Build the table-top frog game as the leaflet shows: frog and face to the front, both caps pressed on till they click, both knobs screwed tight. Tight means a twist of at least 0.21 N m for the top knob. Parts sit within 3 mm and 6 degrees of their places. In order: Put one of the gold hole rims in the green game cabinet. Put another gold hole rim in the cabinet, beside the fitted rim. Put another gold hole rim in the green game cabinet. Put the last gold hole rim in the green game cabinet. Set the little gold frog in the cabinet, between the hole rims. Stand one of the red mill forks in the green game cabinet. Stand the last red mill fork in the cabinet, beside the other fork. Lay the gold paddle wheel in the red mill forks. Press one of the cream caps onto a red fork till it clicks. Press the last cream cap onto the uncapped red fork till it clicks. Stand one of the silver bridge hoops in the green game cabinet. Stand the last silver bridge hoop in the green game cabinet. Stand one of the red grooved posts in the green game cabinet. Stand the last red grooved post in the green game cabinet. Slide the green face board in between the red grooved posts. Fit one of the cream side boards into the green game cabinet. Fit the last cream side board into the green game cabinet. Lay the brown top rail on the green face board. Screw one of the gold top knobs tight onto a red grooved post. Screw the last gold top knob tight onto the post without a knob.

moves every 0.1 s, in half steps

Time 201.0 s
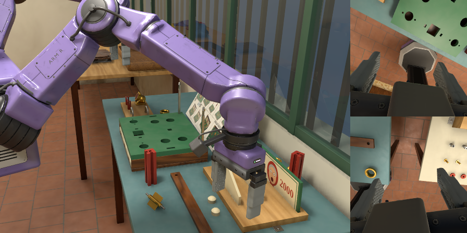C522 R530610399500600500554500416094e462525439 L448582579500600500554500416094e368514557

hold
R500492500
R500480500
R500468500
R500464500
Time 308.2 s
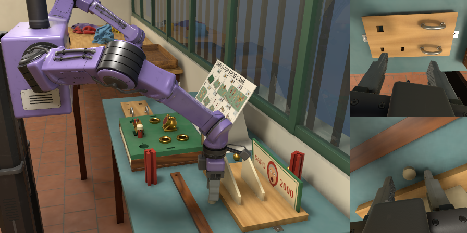C522 R528658474500600500500500600052e470550442 L455624651499600500504500400069e384526664

R502542502e511528508
R500528500
R500514500
R500502500
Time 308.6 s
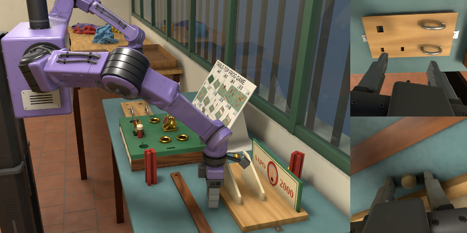C522 R528663474500600500500500600052e472554444 L455624651499600500504500400069e384526664

R500500500500500500460
R500500502500500500460
R500500500500500500460
R500500500500500500490
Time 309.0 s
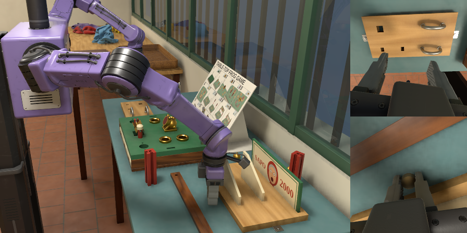C522 R528663474500600500500500600024e472554444 L455624651499600500504500400069e384526664

R500500500500500500490
R500500500500500500490
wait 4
R498482500
R495462505500504500500
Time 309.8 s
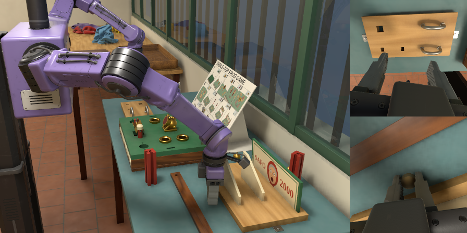C522 R528663474500600500500500600024e472554444 L455624651499600500504500400069e384526664

R483436525500510500500
R466420550500520500500
R449420576500528500500
R437432592500536502500
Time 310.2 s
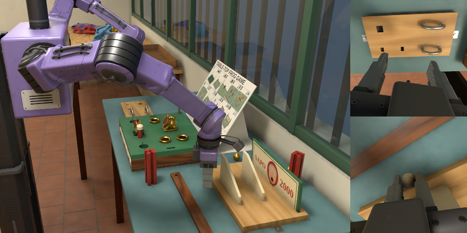C522 R523650481501600500510500599024e469544442 L455624651499600500504500400069e384526664

R429448600500540502500e499440535
R426456606500542502500
R426464608502542502500
R424468609502542502500
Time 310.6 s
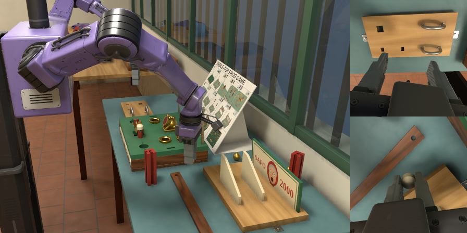C522 R511641500501600500535500594024e469533451 L455624651499600500504500400069e384526664

R424470609502542502500
R424472609500542502500e502450586
R424472609500544500500e497454591
R424474609500544500500
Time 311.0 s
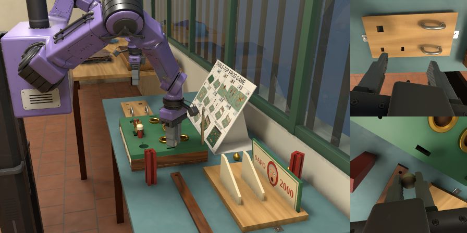C522 R497636520500600500559500581024e469523466 L455624651499600500504500400069e384526664

R424472609502542500500
R424472607502542502500
R426474610502542502500
R426476610500544500500
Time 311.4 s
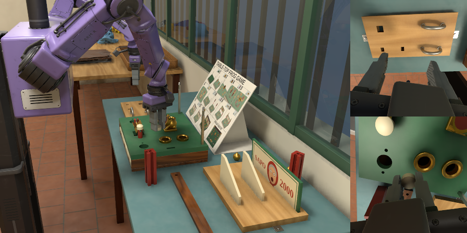C522 R483631539500600500578500562024e465515484 L455624651499600500504500400069e384526664

R425480612500544500500
R424484609502542500500
R426496608502542500500
R431510601502538500500
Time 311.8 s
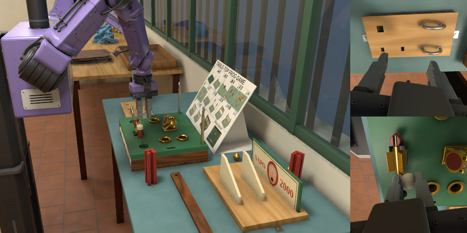C522 R470629559501600499592500539024e457512503 L455624651499600500504500400069e384526664

R451524576502528500500
R471532545502516502500
R488524518502508500500
hold
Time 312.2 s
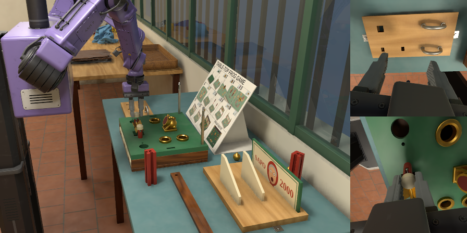C522 R463633570500600499597500526024e454515515 L455624651499600500504500400069e384526664

R500502500
hold
hold
hold
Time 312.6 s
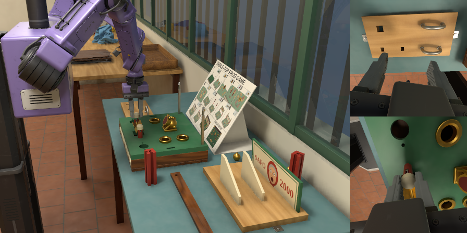C522 R463634570500600500597500525024e453515515 L455624651500600500504500400069e384526664

R500504500
R500510498
R498512498
R498514500
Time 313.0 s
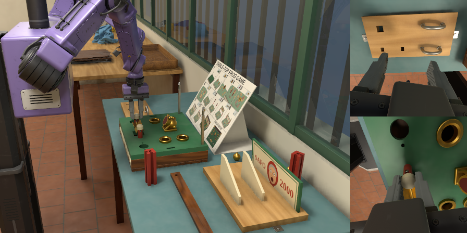C522 R463635569500600500597500526024e453516516 L455624651499600500504500400069e384526664

R498512502
R500514500e512512502
R500512500
R500512500
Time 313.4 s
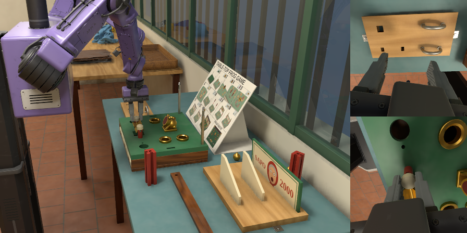C522 R463637570500600500597500525024e455517517 L455624651500600500504500400069e384526664

R500508500
hold
hold
hold
R502500500
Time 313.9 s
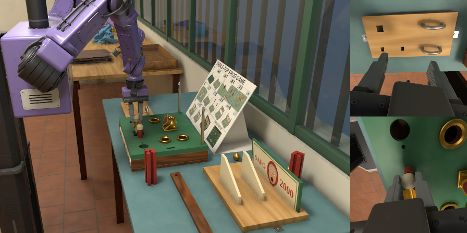C522 R462637569500600500597500525024e455518517 L455624651500600500504500400069e384526664

hold
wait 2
R500500500500500500500
hold
hold
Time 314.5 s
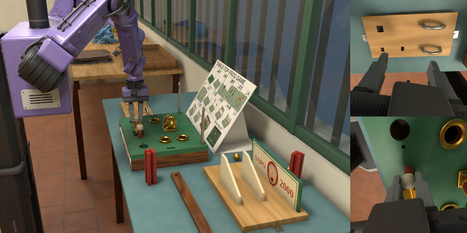C522 R462637569500600500597500526024e455518517 L455624651499600500504500400069e384526664

hold
R500504500500500500515 L499504496500508500500
R500506500 L498508491500516500496
L497516485500528500500
R502500500 L497520483500538500493
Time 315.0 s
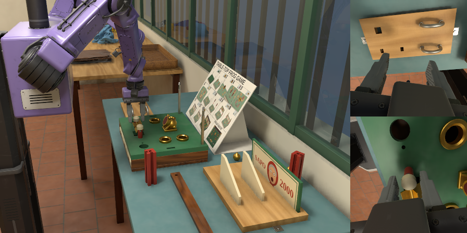C522 R462638570500600500597500526039e455518517 L454625650499600500495500400065e384527664

R502484500 L498522479500544500500e501526515
R503468494500502500500 L496522479500544498495
R510450471500512500500 L496522477500544498500
R517444444500522500506 L494522476500544500496
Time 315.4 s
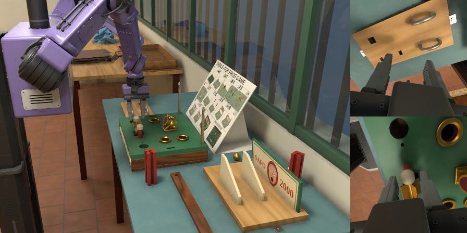C522 R463633568500600500597500523039e455515514 L454629646500600500468500405055e385531667

R529452416500534500500 L494520478500542500500
R536470401500540500508 L496520479500540500496e504522511
R539484394500542500500 L498518481500538500500e502524511
R540490392500544500505 L498520481500536500495
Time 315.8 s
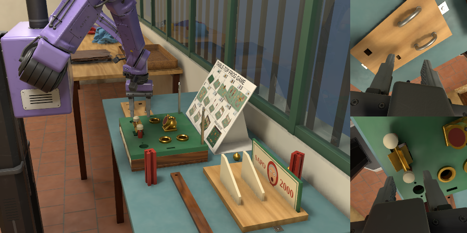C522 R469627552500600501600500501048e452507501 L453633642500600500444500417047e386535668

R538494391498544502500 L497520483500536500500
R538494391498544502504 L496520481500538500496
R538496391498544500500 L496520479500542500500
R540498392500544500505 L496520479500544500500
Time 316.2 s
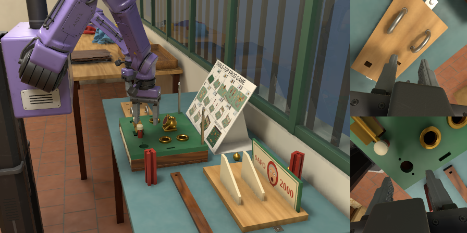C522 R476625532500600500597500474057e450503489 L452637639500600500426500433038e388537669

R540498392500544500500 L496522479500544500500e509518508
R540498392498544500504 L494522478500544500500
R540498392498544500500 L494524478500544500500
R540498392498544500503 L496522479500542500500
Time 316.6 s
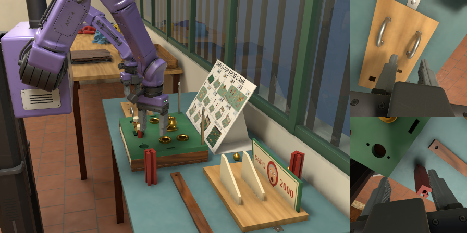C522 R483625513500600501586501449066e448501478 L451641635500600501410500456038e391540670

R540498390498544500500 L497518483498536500500
R540498390498544500500e492502447 L499514485498528500500
R540496390498544500500
R540496392498544500500 L499504496500506498500
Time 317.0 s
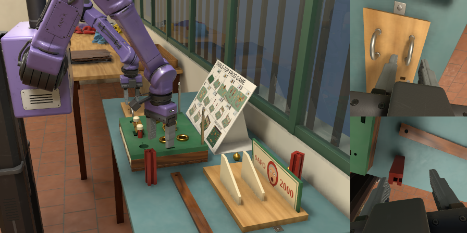C522 R490624494500600501568501427069e447502468 L451644632499600500404499474038e393541670

R540498392498544500500
R539498395498542500500
R531498414498534500500
R522498437498524500500
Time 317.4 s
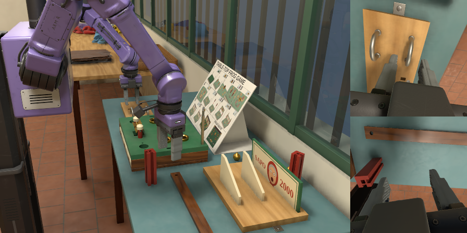C522 R496624475500600501548501412069e446503461 L451644632500600500403500474038e393541670

R513498466498514500500
hold
hold
hold
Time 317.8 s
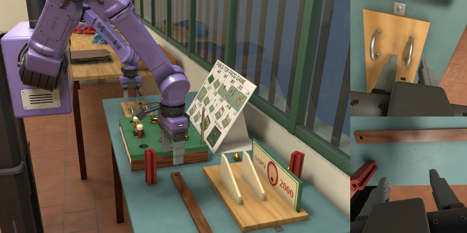C522 R498624471500600500542500409069e446504460 L451644632500600500403500474038e393541670

hold
L500508500
L498518500
L498536502
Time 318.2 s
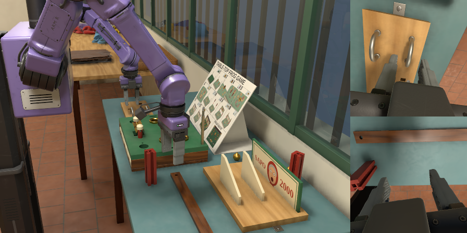C522 R498624471500600500542500409069e446504460 L451645632500600500403500474038e394542670

R500500500 L498546502e524518501
L498546502e522518500
L500534500e518514500
L500518500500500500500e510508500
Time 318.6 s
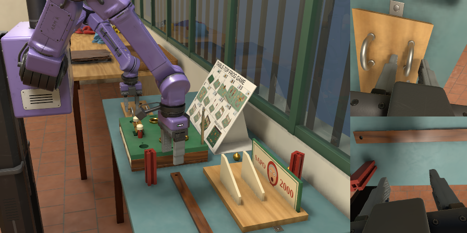C522 R498624471500600500542500409069e446504460 L451653633500600500403500474038e398544670

hold
hold
L500498500500500500462
hold
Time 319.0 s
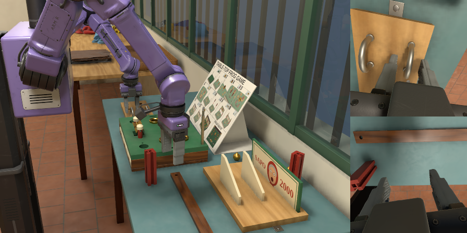C522 R498624471500600500542500409069e446504460 L451654632500600500403500474030e398545670

hold
hold
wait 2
L500484500
L501464496
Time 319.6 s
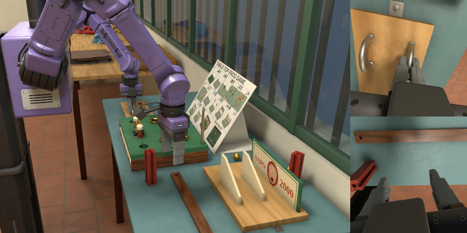C522 R498624471500600500542500409069e446504460 L451653632500600500403500474008e398544670

L510436480
L521422455
L537422426e547446466
L547434403e574446453
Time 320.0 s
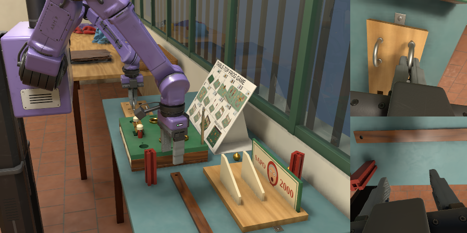C522 R498624471500600500542500409069e446504460 L454640626500600500403500474008e399537667

L550446390e589450442
L549452383e590454434
L544456378e588462427
L540458377
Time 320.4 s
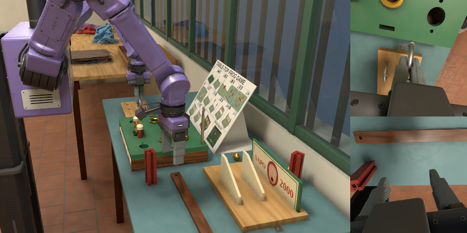C522 R498624471500600500542500409069e446504460 L463631606500600501403500474008e416528655

L535460374
L533460374
L529462371e560480414
L525462370e553486415
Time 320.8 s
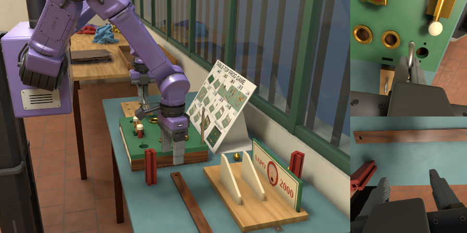C522 R498624471500600500542500409069e446504460 L469624583500600501403500474008e428522639

L521462370e548490412
L517464369e541488406
L514474368e540496402
L510486367e538504399
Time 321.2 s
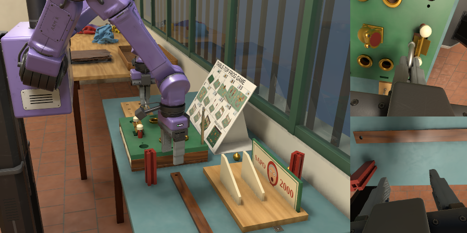C522 R498624471500600500542500409069e446504460 L472618560500600501403500474008e436520622

L505510369e539518395
L502534376
L497568400
L498588428
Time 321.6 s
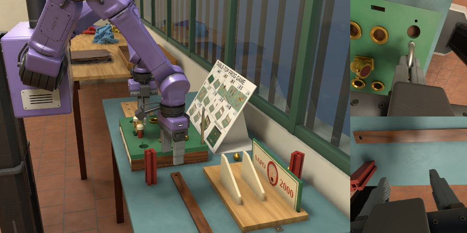C522 R498624471500600500542500409069e446504460 L472622537499600501403500474008e443524603

L500586459
L501566482
L503538496
L502516500
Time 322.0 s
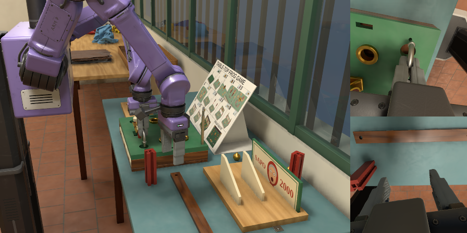C522 R498624471500600500542500409069e446504460 L472635532500600500403500474008e446531595

hold
hold
hold
L500504502e505508505
L500508502
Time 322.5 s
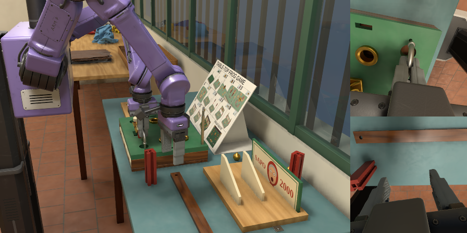C522 R498624471500600500542500409069e446504460 L472636532500600500403500474008e447532595

L500512502
L502512502
L500512500
L500510500
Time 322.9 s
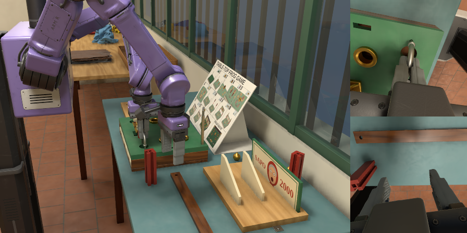C522 R498624471500600500542500409069e446504460 L472638532500600500403500474008e448533595

L500512500
L500512500
L500512500
L500510500
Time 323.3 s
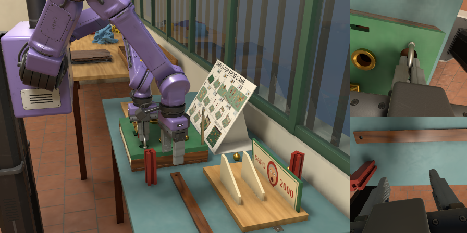C522 R498624471500600500542500409069e446504460 L472640532500600500403500474008e448534594

L500510500
L500508502
L500506502
hold
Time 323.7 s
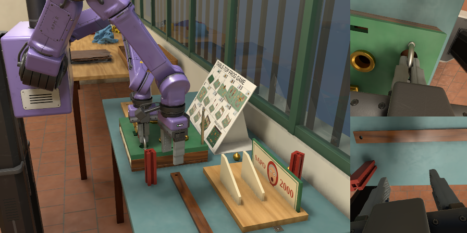C522 R498624471500600500542500409069e446504460 L472642532500600500403500474008e448535594

hold
L500500500
hold
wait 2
L500500500500500500519
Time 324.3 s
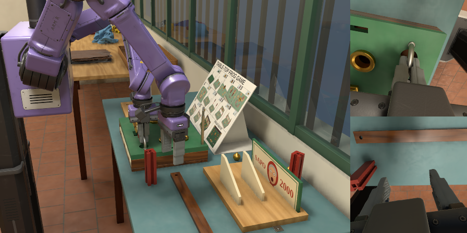C522 R498624471500600500542500409069e446504460 L472642532500600500403500474008e448535594

L500502500
hold
hold
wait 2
L498494502
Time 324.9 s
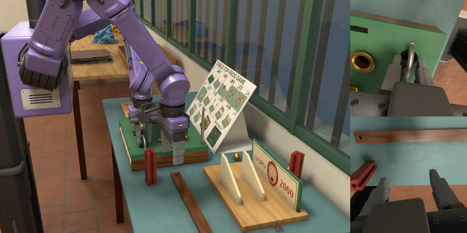C522 R498624471500600500542500409069e446504460 L472642532500600500403500474027e448535594

L498478502
L498454508
L499426524
L498418551
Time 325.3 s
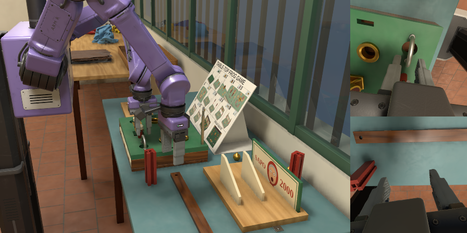C522 R498624471500600500542500409069e446504460 L472633535500600500403500474027e446531597

L497436587e473454588
L493464617500500500503e473468605
L494490633
L494506637
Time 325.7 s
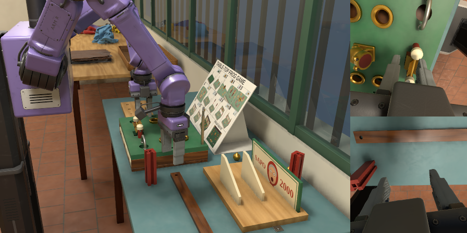C522 R498624471500600500542500409069e446504460 L472626555501600499403501474030e441523614

L494518637
L492522635502500502504e462508601
L492524635e458514600
L492526637e453520597
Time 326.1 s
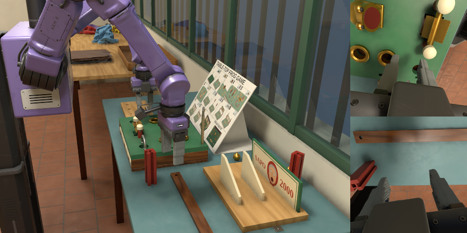C522 R498624471500600500542500409069e446504460 L470630579500600499403500474034e434524632

L494526637e447520592
L494526637502500500503e442524589
L494526635
L492528635
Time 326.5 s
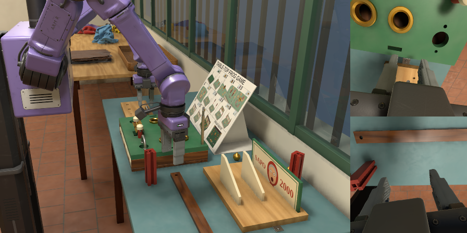C522 R498624471500600500542500409069e446504460 L469634603500600499403500474037e424528649

L492528635e433534571
L492530635e432540566
L494532633
L493534619
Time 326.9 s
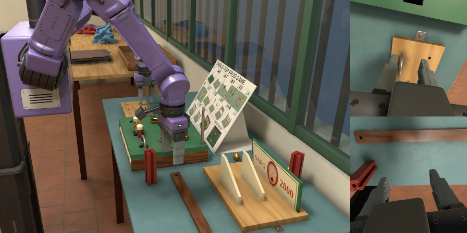C522 R498624471500600500542500409069e446504460 L468640627500600499403500474037e411534661

L495532591
L497526556
L499514528
hold
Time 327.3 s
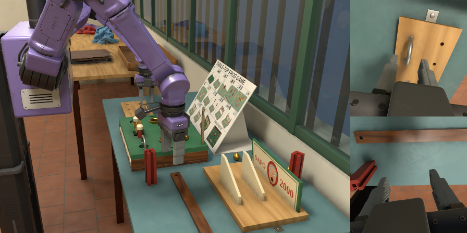C522 R498624471500600500542500409069e446504460 L468644637500600500403500474037e407538665

hold
L500500500
hold
L500504500
L500512500
L500524500
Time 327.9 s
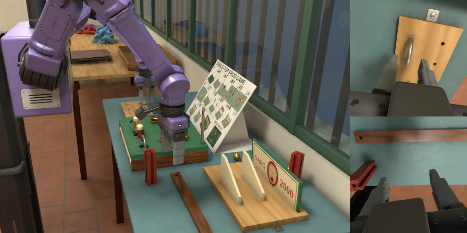C522 R498624471500600500542500409069e446504460 L468645637500600500403500474037e407538665

L500540500e516522501
L502546500
L500542500
L500528500
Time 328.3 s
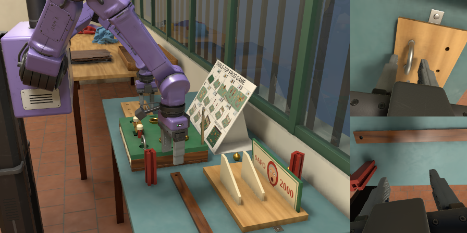C522 R498624471500600500542500409069e446504460 L468652637499600500403500474037e411542665

hold
L500504500
hold
L500500500500500500463
